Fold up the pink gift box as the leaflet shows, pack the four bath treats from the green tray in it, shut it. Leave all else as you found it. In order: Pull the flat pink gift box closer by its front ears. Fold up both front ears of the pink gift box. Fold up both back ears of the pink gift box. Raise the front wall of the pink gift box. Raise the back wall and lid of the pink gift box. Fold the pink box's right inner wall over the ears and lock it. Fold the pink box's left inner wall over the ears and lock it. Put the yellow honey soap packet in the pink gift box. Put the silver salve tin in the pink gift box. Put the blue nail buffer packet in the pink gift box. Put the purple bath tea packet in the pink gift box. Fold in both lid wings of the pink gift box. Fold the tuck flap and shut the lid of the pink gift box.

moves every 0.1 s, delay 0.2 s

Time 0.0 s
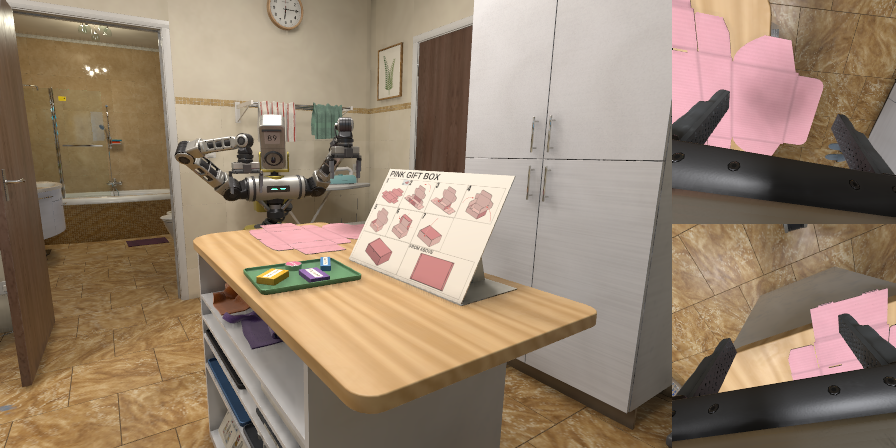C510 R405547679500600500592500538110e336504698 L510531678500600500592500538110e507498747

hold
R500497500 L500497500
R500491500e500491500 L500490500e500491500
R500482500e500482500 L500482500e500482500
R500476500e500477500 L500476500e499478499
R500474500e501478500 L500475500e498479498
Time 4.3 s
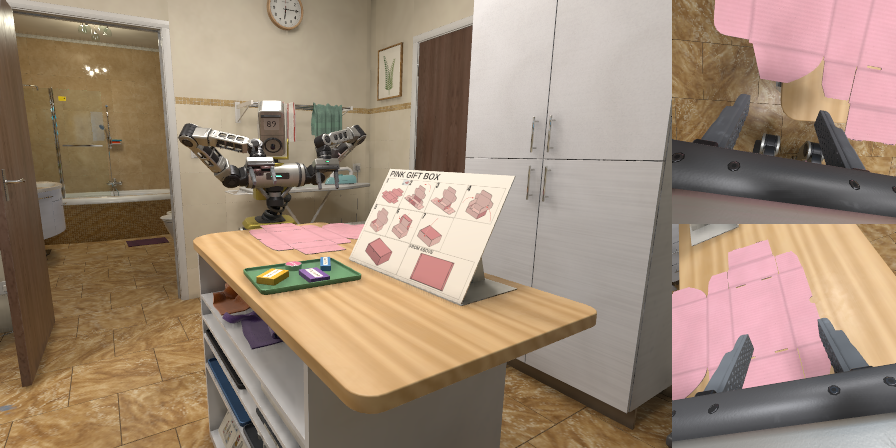C510 R429534649529564429407500462070e343486697 L492544694513594468407500463070e526483770

L499500500 B500500461
B500500455
B500500449
B500500443
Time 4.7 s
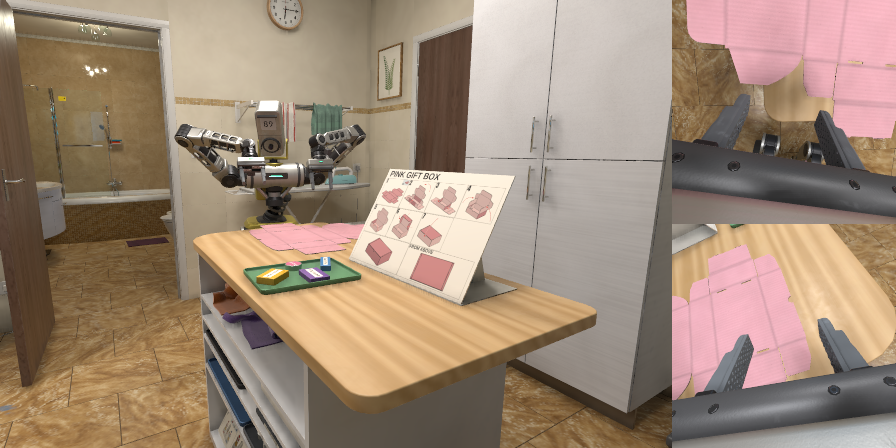C510 R417534649523564426404500471070e335486704 L484544687510594467404500471070e525483760

R499500500 L499500499 B500500438
B500500433
B500500429
B500500425
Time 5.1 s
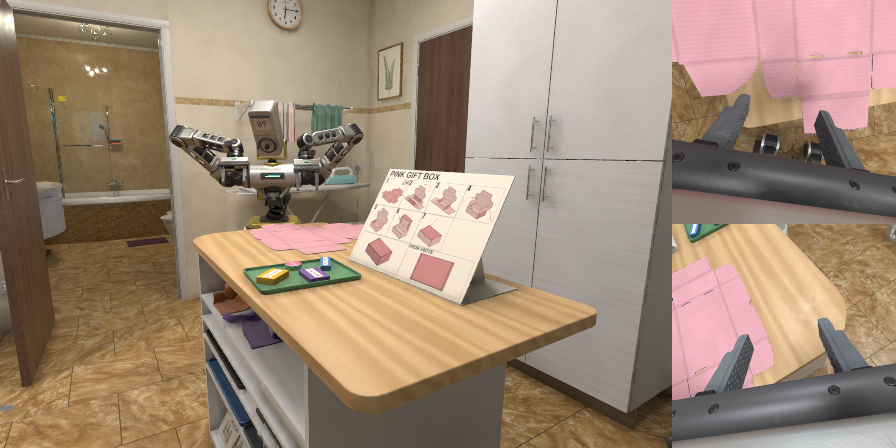C510 R395534651510564424401500487070e324486719 L467544677504594466401500488070e520483742

B500500422
B500500419
B500500417
B500500416
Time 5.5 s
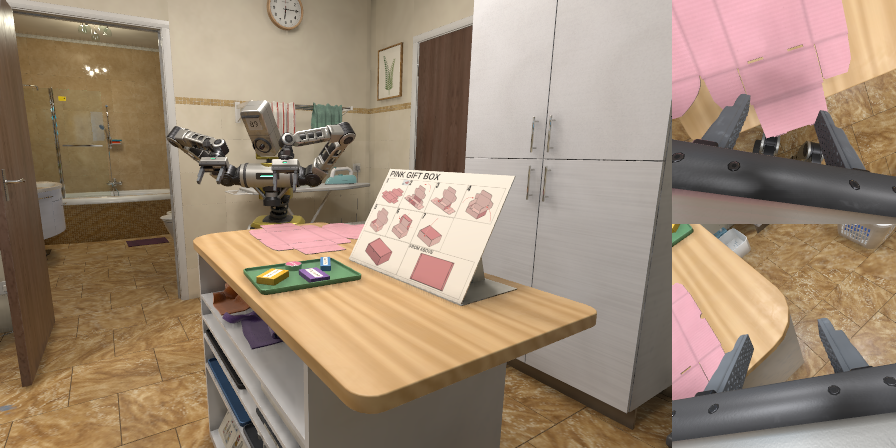C510 R367534659493564423400500510070e312486741 L443544669497594466401500510070e509483720

B500500415
B500500415
B500500416
B500500417
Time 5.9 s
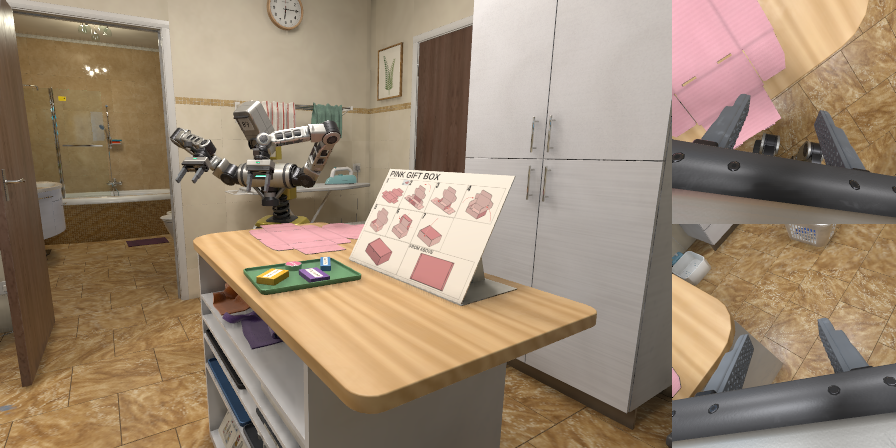C510 R339534675474564428406500534070e306486769 L415544666488594468406500535070e491483699

B500500419
R500500500501501500500 B500500422
B500500425
B500500428
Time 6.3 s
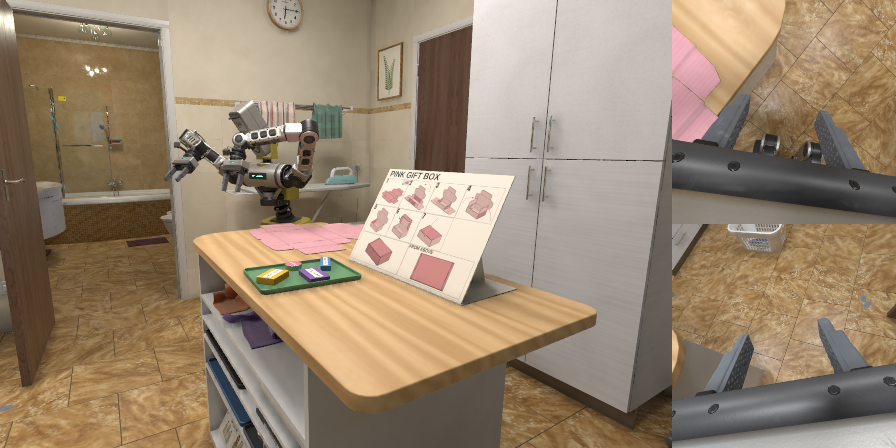C510 R315534698457564436417500556070e307486797 L387544670481594472418500557070e469483684

B500500432
B500500437
B500500443
B500500448
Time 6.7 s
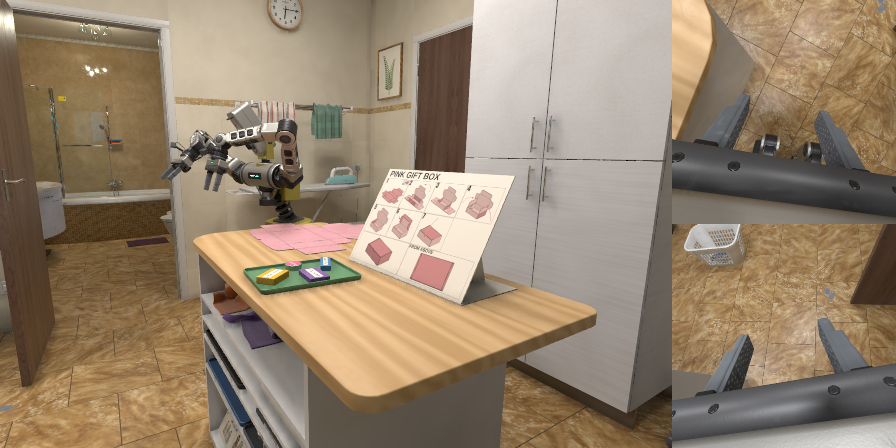C510 R300534722444564448432500574070e314486820 L364544679475594477432500573070e447483675

B500500454
L501500500 B500500461
R500500499 B500500468
L501500499 B500500474
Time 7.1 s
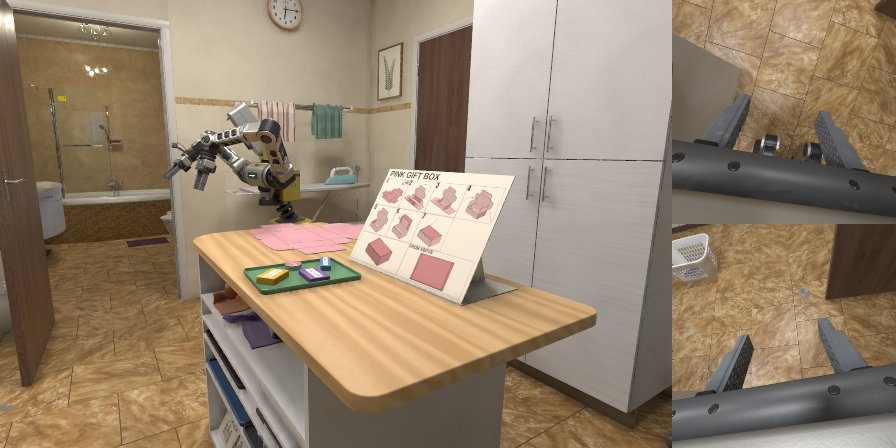C510 R293534742436564458445500583070e321486836 L349544689472594481445500583070e430483671

B500500481
B500500489
R501500499500499500500
hold
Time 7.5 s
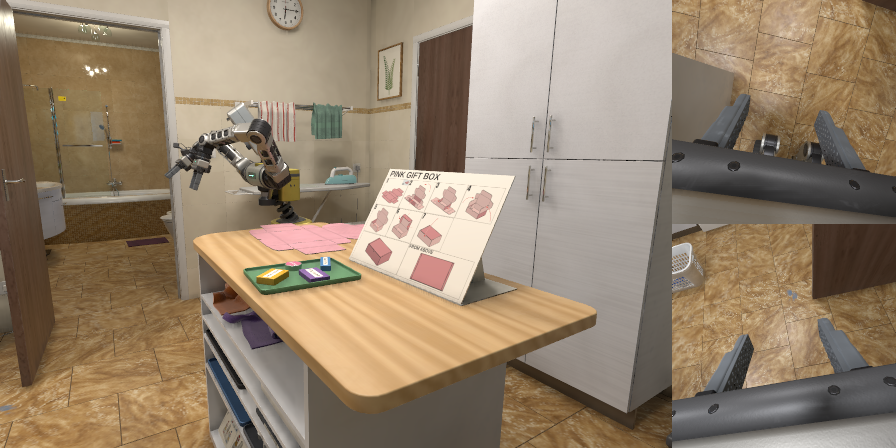C510 R290534752433564463452500588070e326486843 L342544695470594483452500587070e421483671

hold
hold
hold
B503500500
B512500500
